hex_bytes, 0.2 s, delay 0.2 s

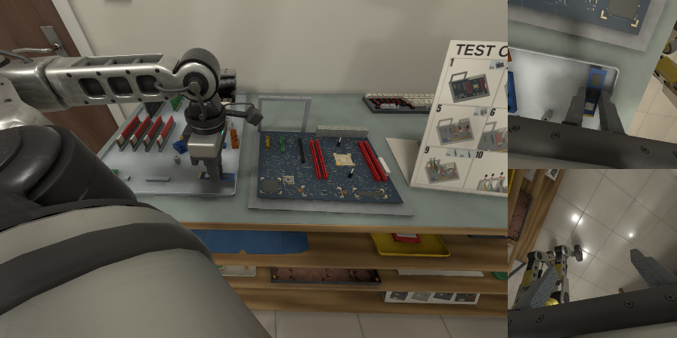R 515 102 -196, 0 100 0, 69 0 -72, 110. L -82 330 323, 0 100 0, -6 0 -100, 21. Base. Head 46 45. Camera 374, 0 70 71, 100 0 0

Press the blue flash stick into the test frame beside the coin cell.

8008008008008008000009217A37E77F87F9C0BDF0800800800800800
